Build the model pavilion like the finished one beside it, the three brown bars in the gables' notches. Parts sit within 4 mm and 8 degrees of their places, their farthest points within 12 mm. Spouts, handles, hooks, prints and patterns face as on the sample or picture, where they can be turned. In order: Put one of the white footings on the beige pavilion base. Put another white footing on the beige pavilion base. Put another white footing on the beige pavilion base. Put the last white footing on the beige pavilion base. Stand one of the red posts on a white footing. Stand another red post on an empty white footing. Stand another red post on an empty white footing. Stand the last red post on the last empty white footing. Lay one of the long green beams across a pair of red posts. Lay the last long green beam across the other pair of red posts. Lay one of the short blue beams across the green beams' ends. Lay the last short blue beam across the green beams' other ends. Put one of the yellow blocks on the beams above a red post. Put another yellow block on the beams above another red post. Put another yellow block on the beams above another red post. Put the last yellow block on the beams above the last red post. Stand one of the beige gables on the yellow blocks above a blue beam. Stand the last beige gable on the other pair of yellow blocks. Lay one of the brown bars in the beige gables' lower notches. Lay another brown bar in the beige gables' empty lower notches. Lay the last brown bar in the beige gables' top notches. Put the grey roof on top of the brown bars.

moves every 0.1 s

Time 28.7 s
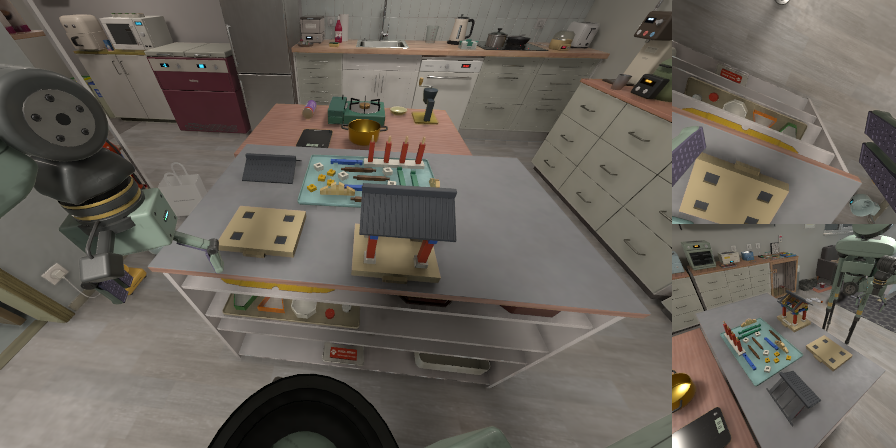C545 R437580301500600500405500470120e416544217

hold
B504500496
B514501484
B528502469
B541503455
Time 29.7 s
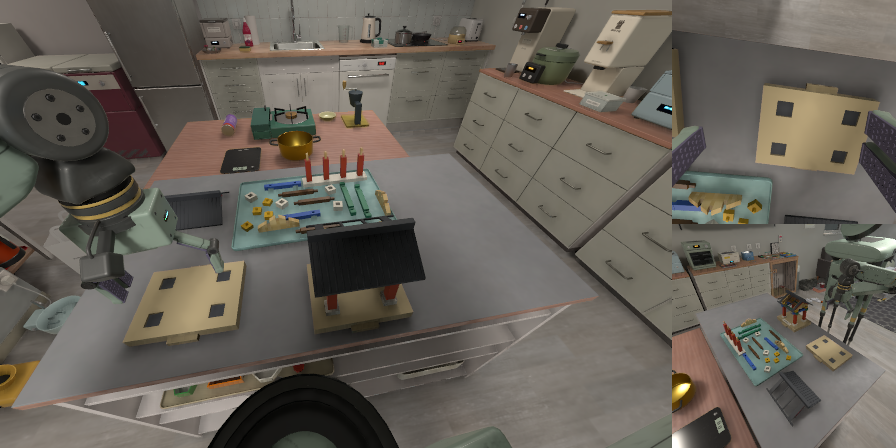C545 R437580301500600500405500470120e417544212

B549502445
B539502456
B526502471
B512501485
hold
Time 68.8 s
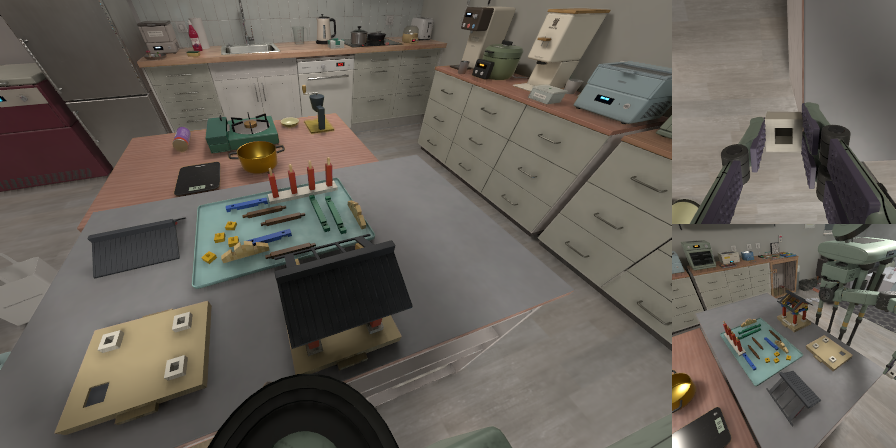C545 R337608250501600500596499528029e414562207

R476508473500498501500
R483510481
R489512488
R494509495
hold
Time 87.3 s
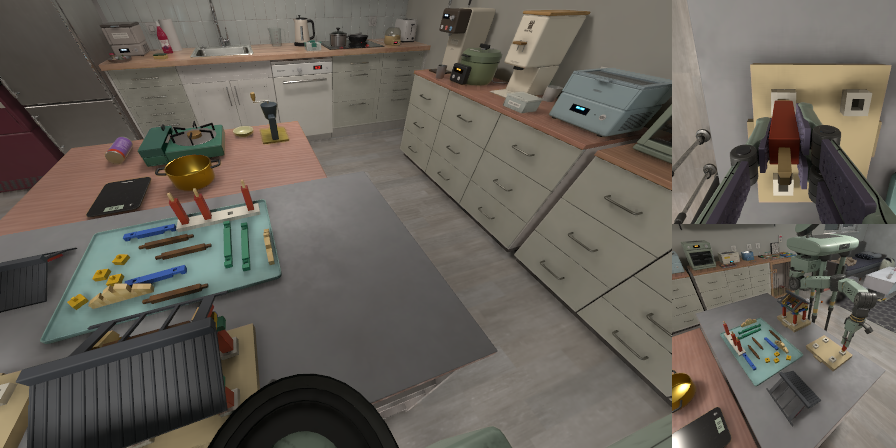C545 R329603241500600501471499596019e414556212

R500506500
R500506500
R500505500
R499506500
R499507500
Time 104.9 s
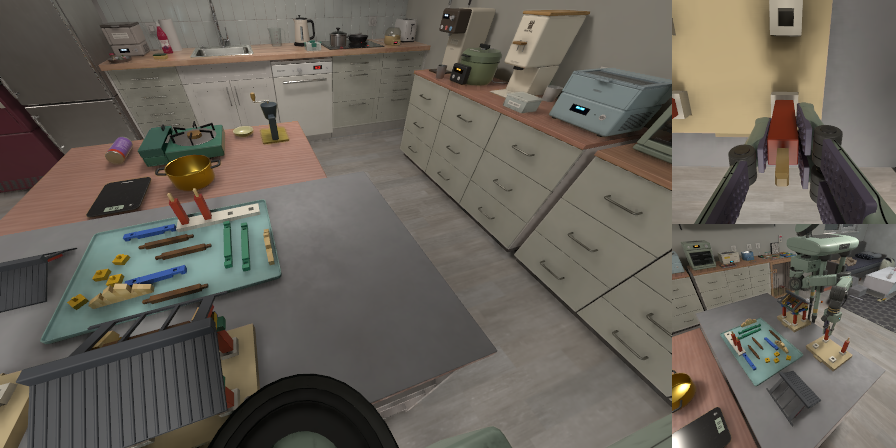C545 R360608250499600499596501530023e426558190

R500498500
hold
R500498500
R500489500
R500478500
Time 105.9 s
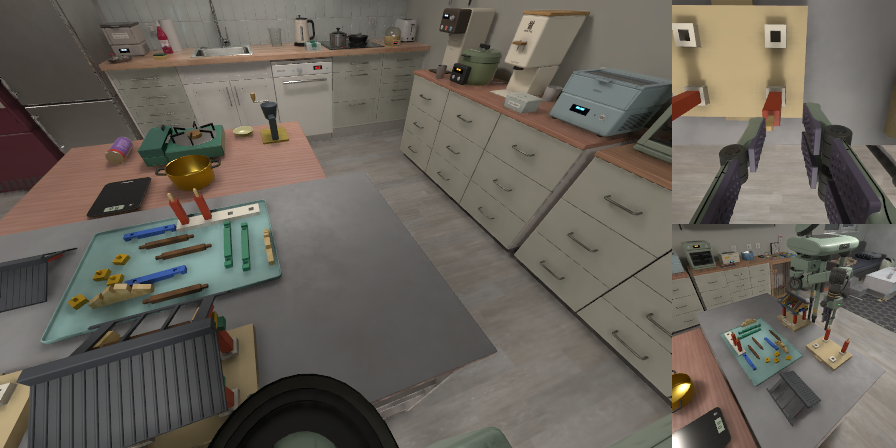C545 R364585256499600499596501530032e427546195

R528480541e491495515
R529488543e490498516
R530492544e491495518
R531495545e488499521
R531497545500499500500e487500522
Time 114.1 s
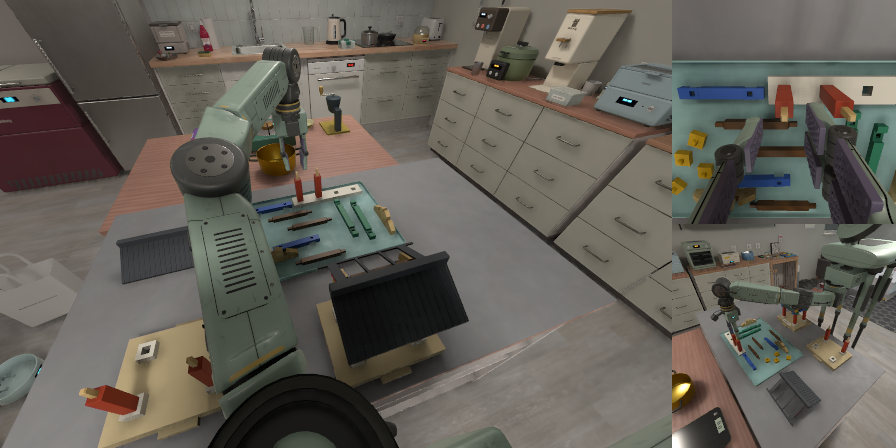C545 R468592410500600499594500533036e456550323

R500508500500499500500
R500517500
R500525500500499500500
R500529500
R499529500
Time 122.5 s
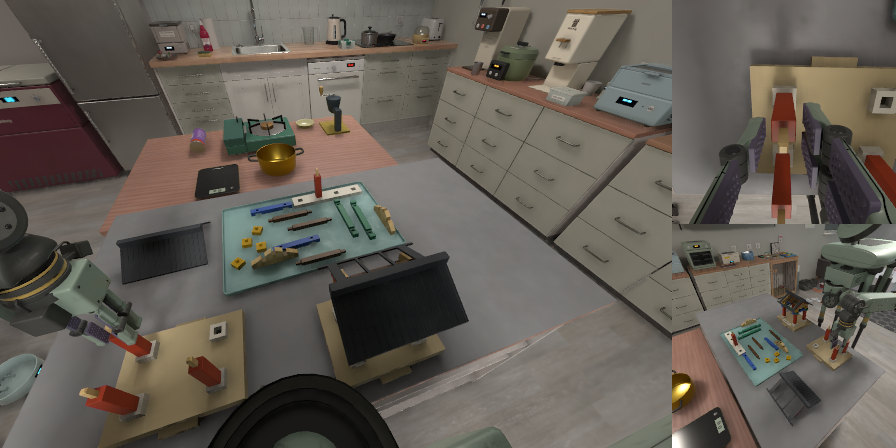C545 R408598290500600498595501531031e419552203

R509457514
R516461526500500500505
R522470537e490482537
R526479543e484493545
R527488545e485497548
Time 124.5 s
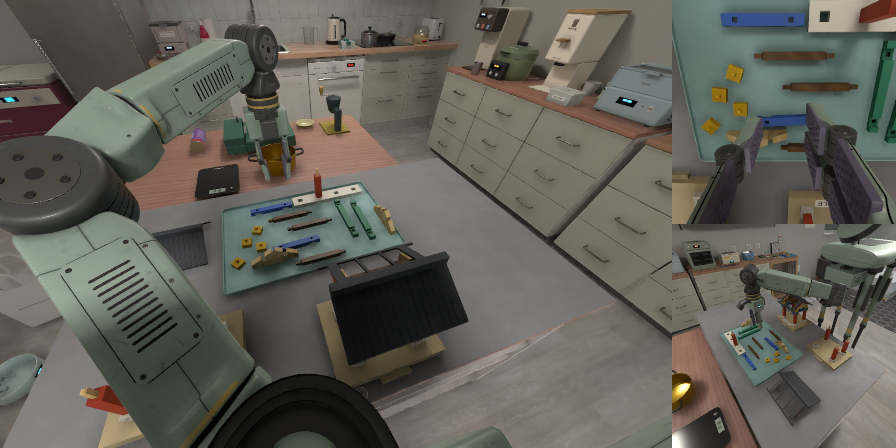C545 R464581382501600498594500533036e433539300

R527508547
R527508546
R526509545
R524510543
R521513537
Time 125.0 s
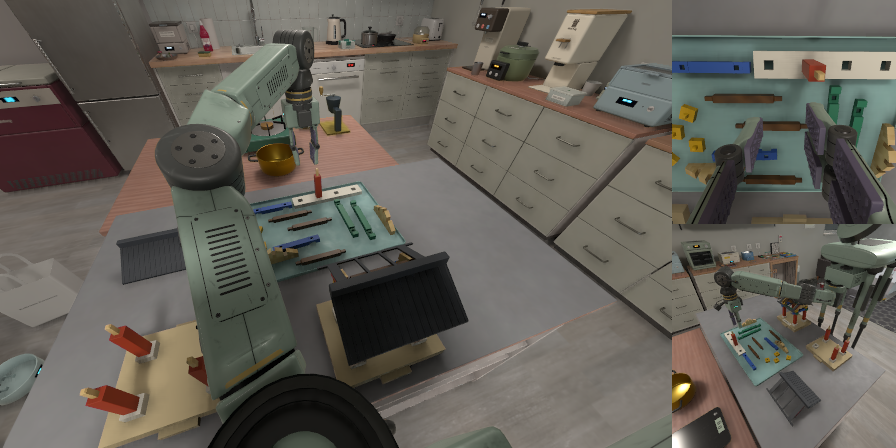C545 R477584405501600498594500534036e458546323

R516515529
R509517519
R504517510
R500511504
hold
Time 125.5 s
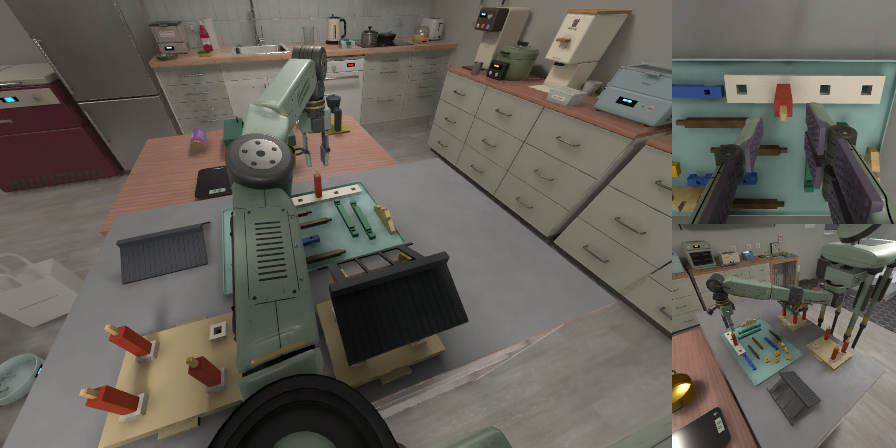C545 R484593416501600499594500534036e471552329

hold
hold
R499508500501500500500
R499517500
R499525500
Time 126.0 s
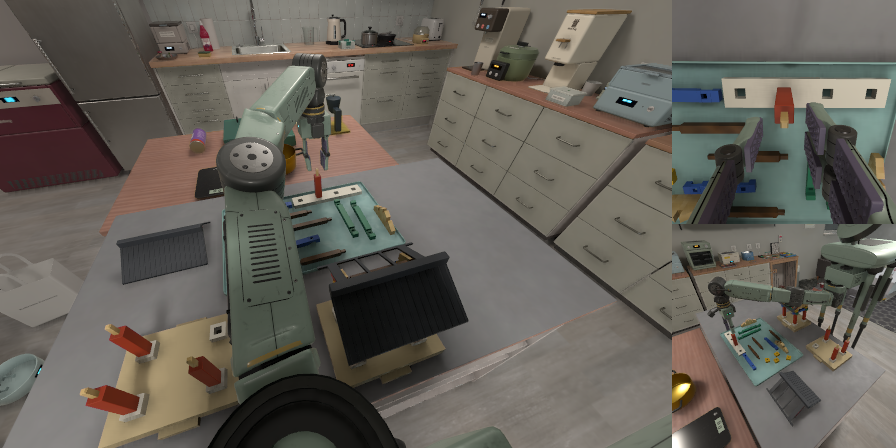C545 R484597416500600500594500534036e467553329

R500529501
R500529500
R500525500
R500519500
R500513500500500500475
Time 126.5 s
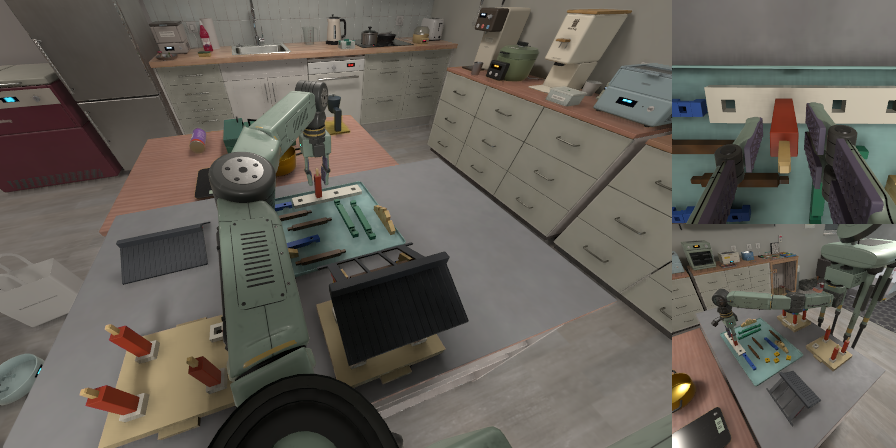C545 R484611416500600500594500534036e463558329

R500508500
R500504500
hold
hold
R500488500
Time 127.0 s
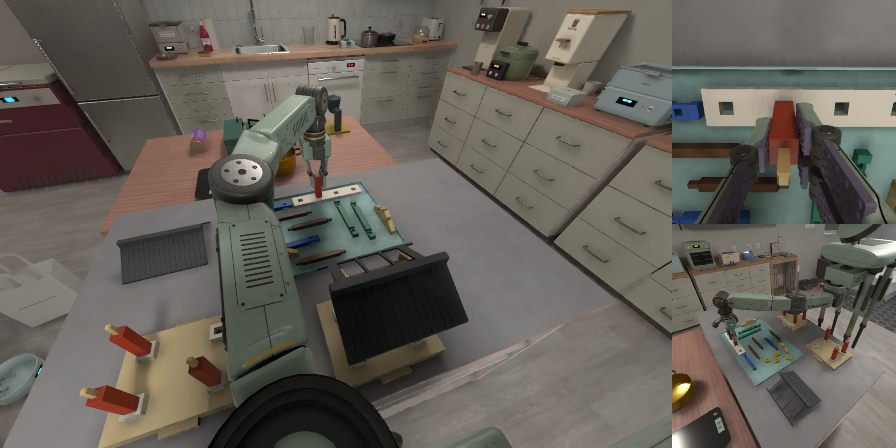C545 R484612416500600499594500534020e462559329

R499476498
R496469488e491479490
R490469475
R484474462
R482483453
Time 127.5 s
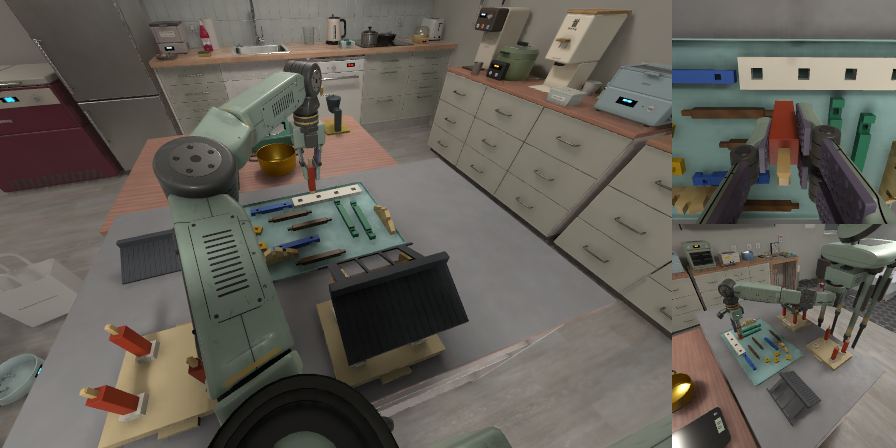C545 R479597404500600501594500534019e452549321

R480489449
R480492447498501499500
R480494447e458500460
R479495447e460505459
R478496446
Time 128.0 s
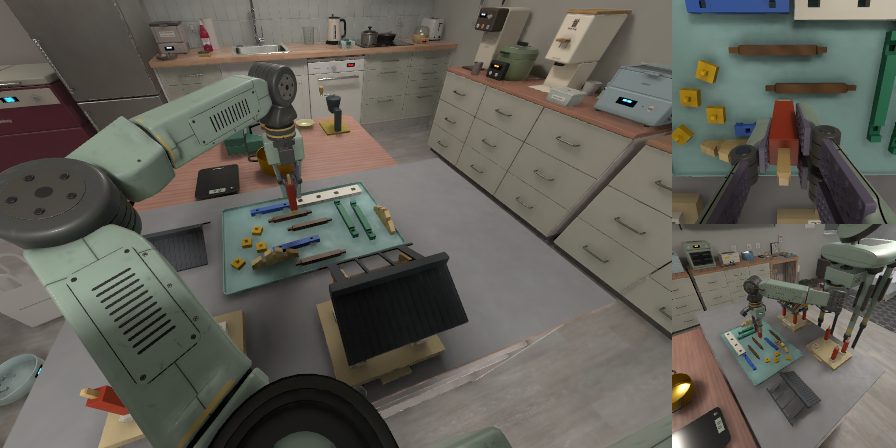C545 R468594375500600500595499533019e428544298

R479496446499501500500
R480497447
R480498448
R480499447
R480499447499501500500
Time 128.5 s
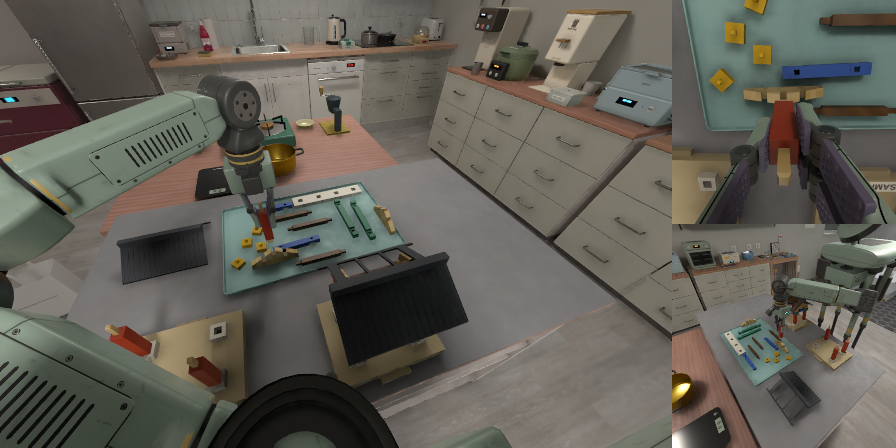C545 R458593349500600500595500532019e415542271

R479500446
R479500447
R479501447499501499500
R479502448
R480504450e502509443
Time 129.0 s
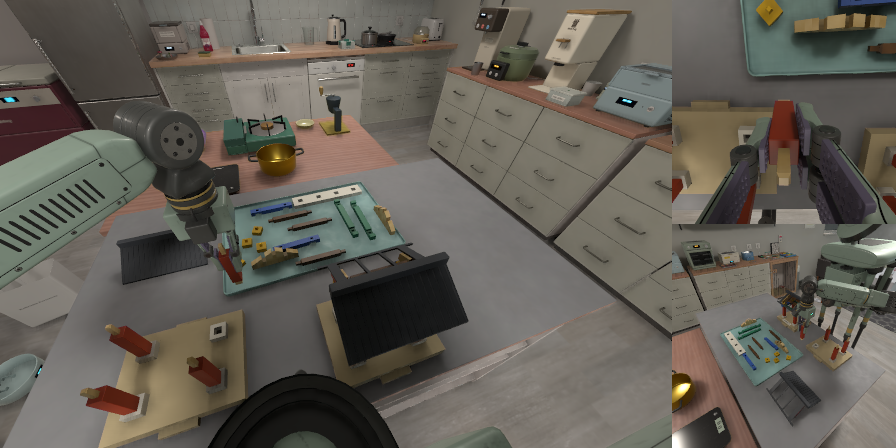C545 R446593318501600500595499530019e410547239

R481506452
R484509457
R487512466499501500500
R492514479
R496516489
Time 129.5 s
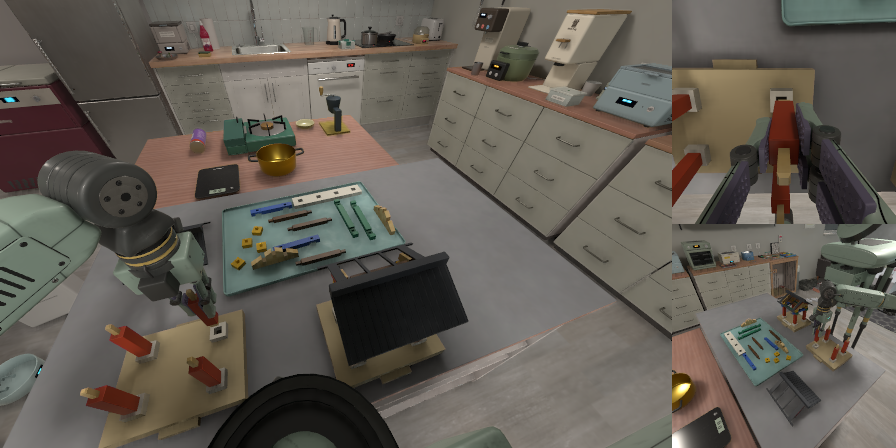C545 R439599300501600500596499530019e412555216

R498511496
hold
hold
hold
R500501500
R500503501
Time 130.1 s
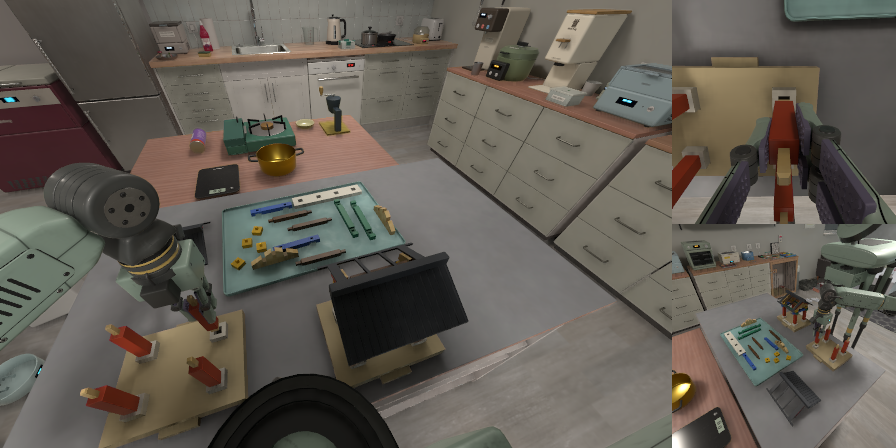C545 R439602299501600499596500530019e412556215

R500505501
R500505500
R500505500
R500506500
R500506500
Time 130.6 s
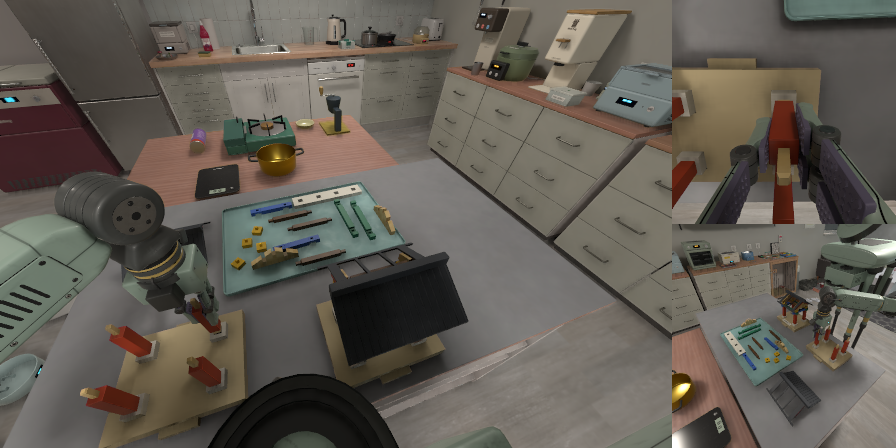C545 R439605300501600499596500530019e412557215

R500505500
R500505500
R500506500
R500507500
R500507500
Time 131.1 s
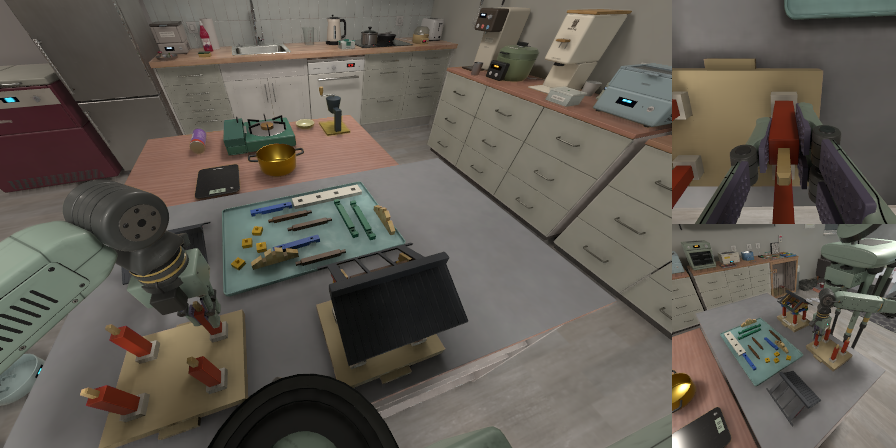C545 R439607300501600499596500530019e412559215

R500508500
R500508501
R500508501499500500500
R500511501
R500501500500500500500
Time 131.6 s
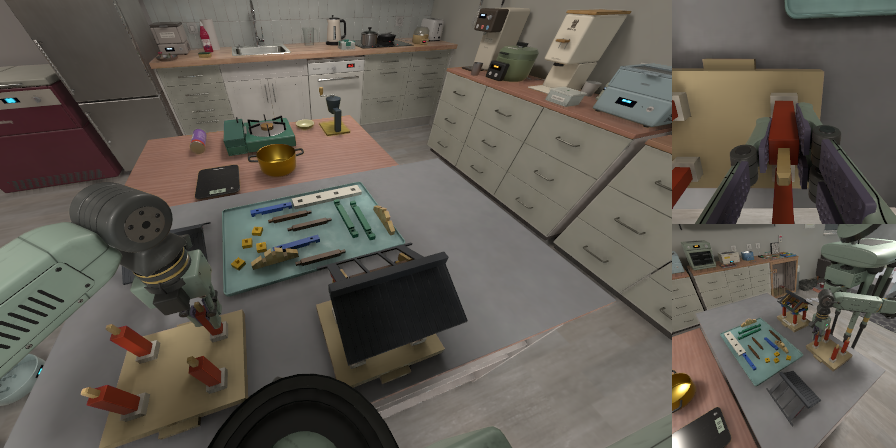C545 R439608300500600499596500530019e411559216

hold
hold
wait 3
R500503500
R500505500
hold
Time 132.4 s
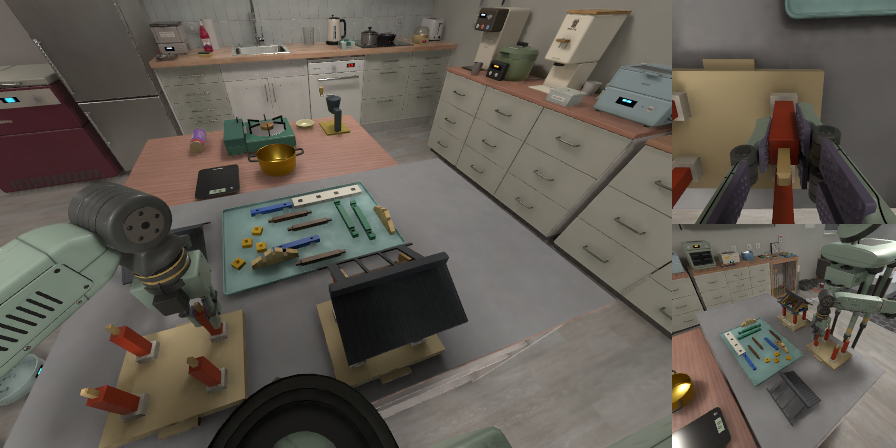C545 R439608300500600499596500530019e411559215

hold
R500503500500500500510
R500500500500500500512
hold
hold
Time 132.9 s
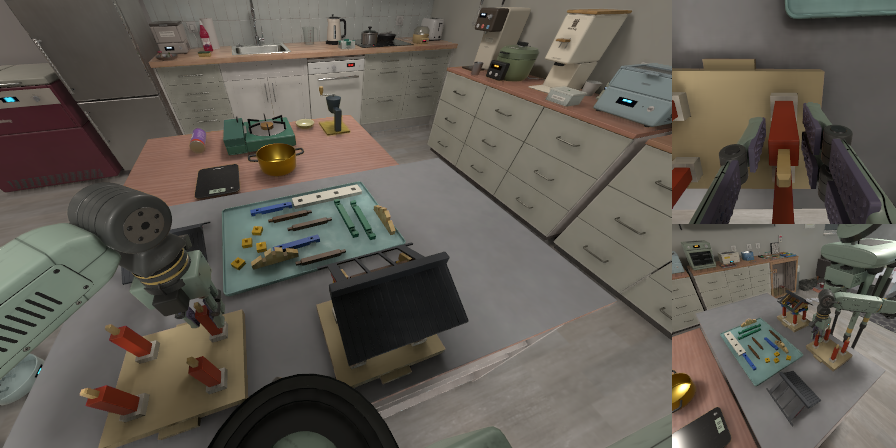C545 R439608300500600499596500530031e412559215

hold
R500498501
R500489500
R500478500
R500467500
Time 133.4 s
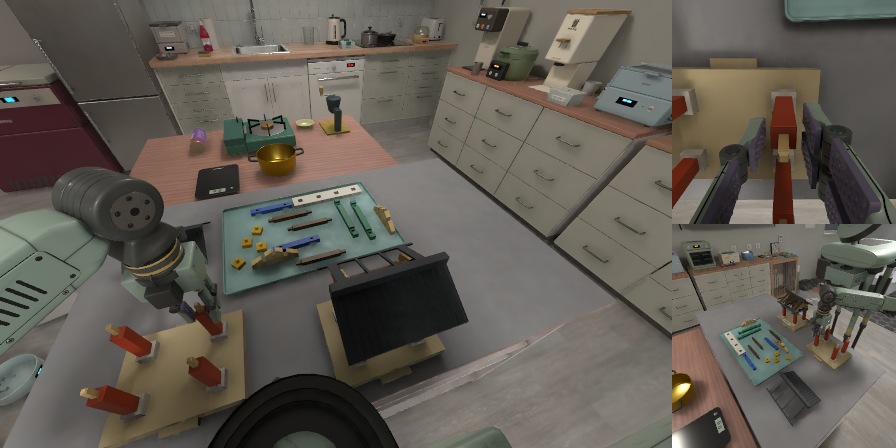C545 R439601300500600499596500530031e412556215

R502461502
R508459511
R516462522499500499503
R524473533
R529487539500499500500e495485551
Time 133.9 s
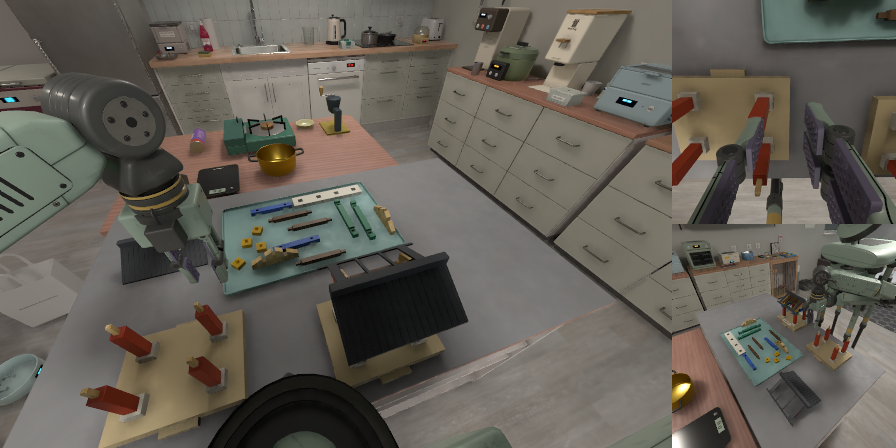C545 R445583308501600498596500530034e413543227

R532496543e494494559
R532502543e499493557
R531505543e505489552
R531507543501499500500e505498555
R531510542e505509557
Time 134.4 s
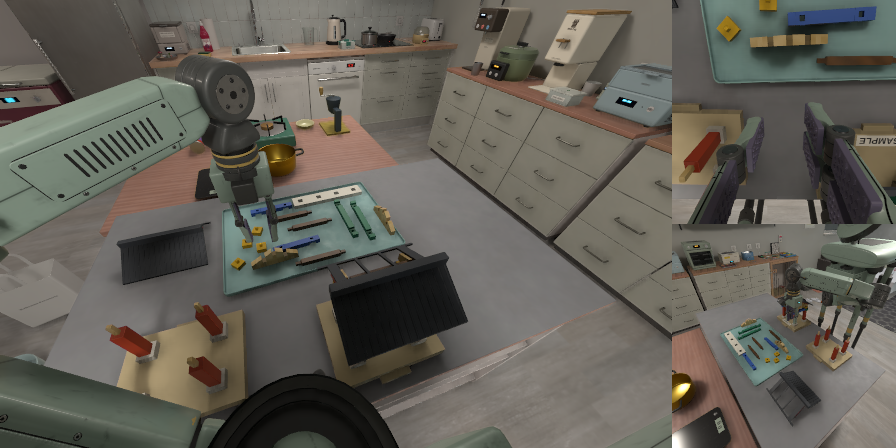C545 R464584334500600498595500531034e413539258

R532513543e510507555
R530513542501499500500
R530513542e515508550
R530515542e515519552
R530517542
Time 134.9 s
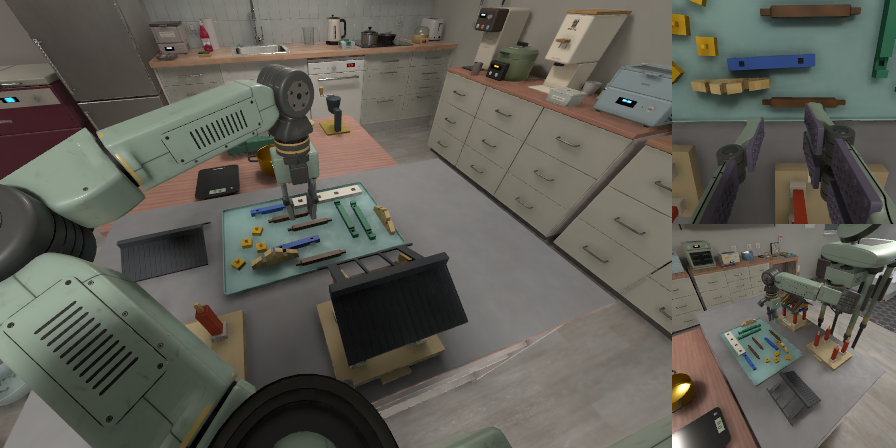C545 R479591354500600498595500532034e421544287

R531517541501499500500
R530516541
R529517541
R529519541
R527519538
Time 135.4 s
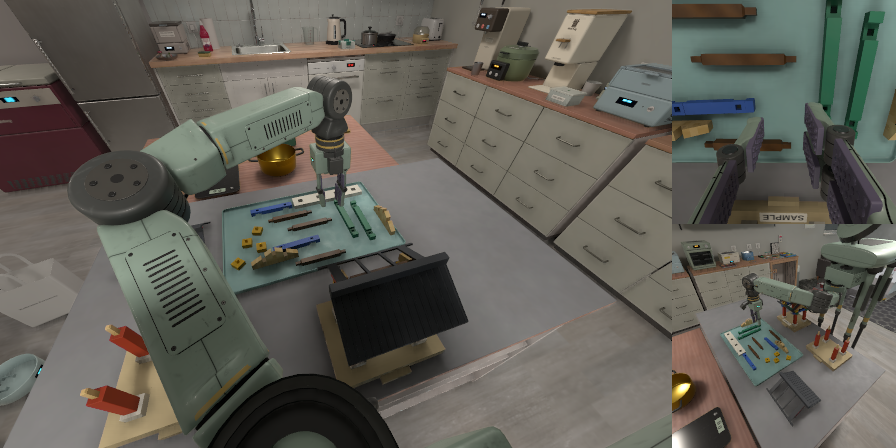C545 R496599376500600498594500533034e437548309

R526520536501499500500
R521520531
R516520523
R510520515
R504518507
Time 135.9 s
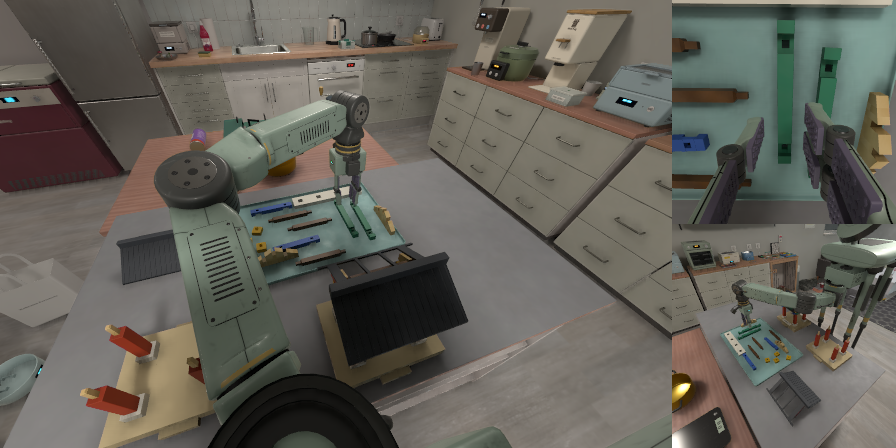C545 R506610391500600498594501534034e450554321

R500512503
hold
R500500500
hold
R500501500
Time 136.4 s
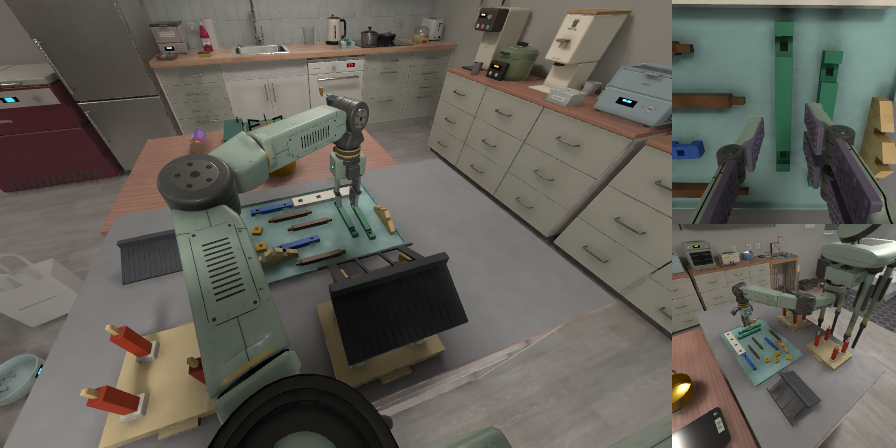C545 R507613391500600499594500534034e450556322

R500509500
R500518499
R500524499
R499526500
R499522500
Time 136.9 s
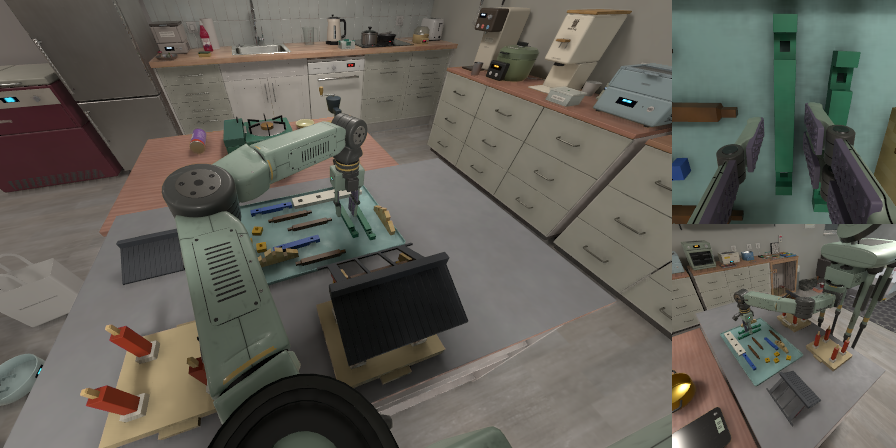C545 R506623391500600499594500534034e449560322

R500516500501500499475
R500509500
R500503500500500500500
R500501500
hold
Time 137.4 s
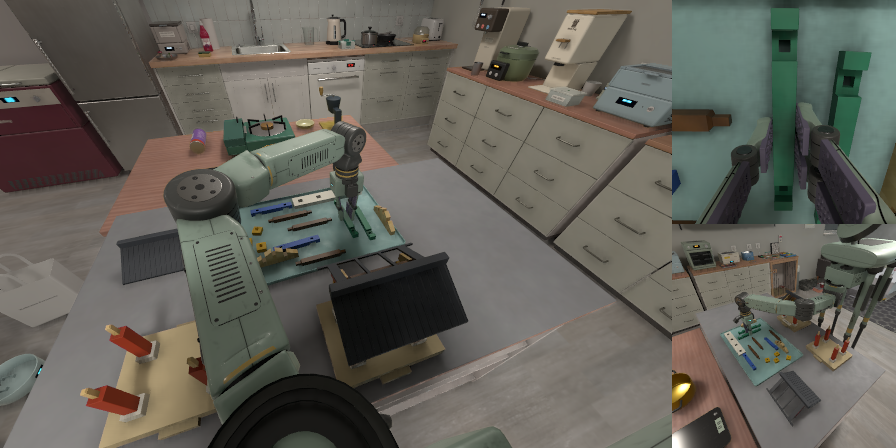C545 R506627391501600500594500534018e448562323

hold
hold
hold
R500490500
R500479499
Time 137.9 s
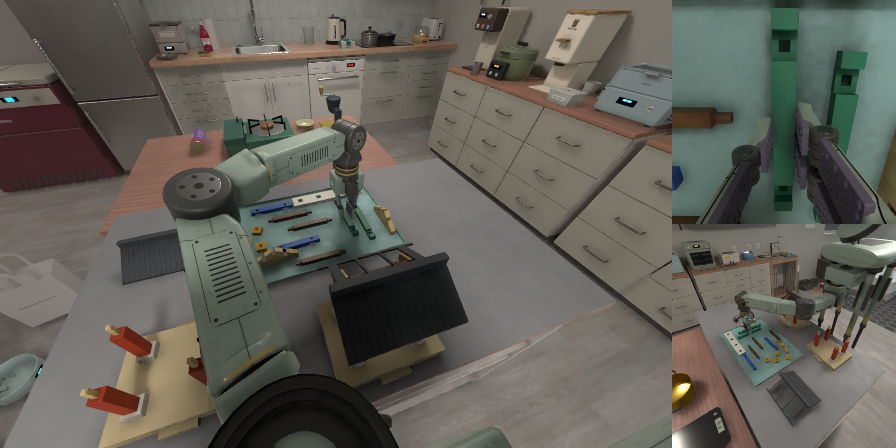C545 R507624391501600500594500534017e448562322

R499469494
R499466486
R498470473
R497476462e478487480
R496485457
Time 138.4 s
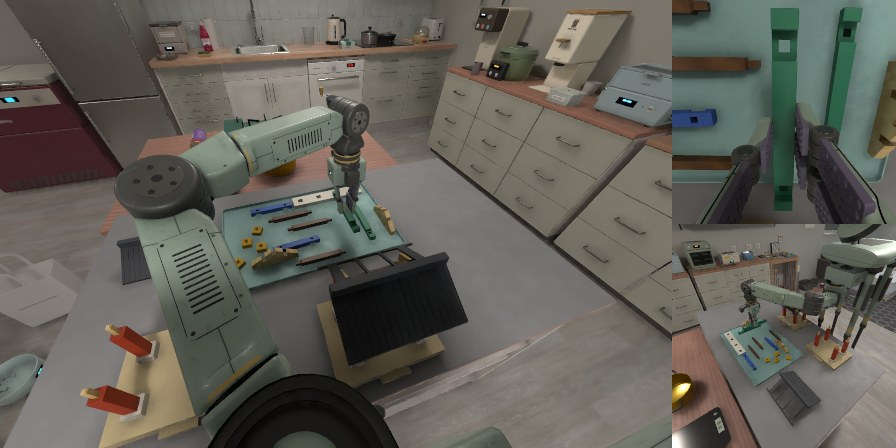C545 R505609378500600501594499534017e442553316

R496494458
R497503464
R498510471
R498515483
R499515492
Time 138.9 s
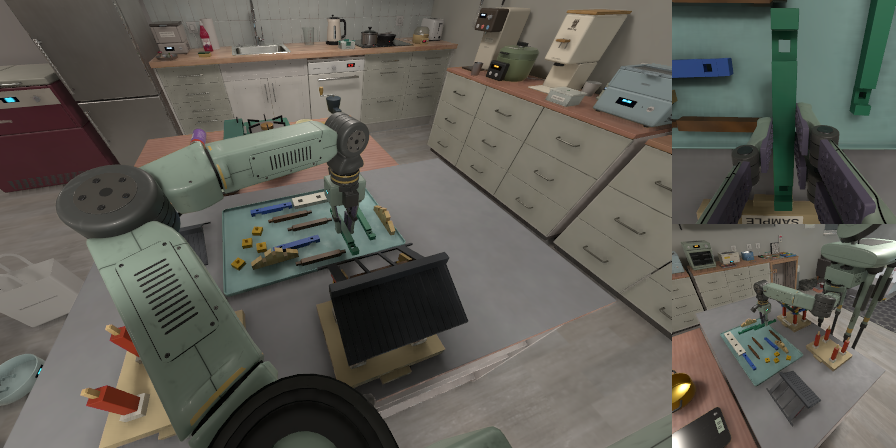C545 R504613363500600500594500534017e433551307

R500509497500500500500
R500503499
hold
hold
B496502501
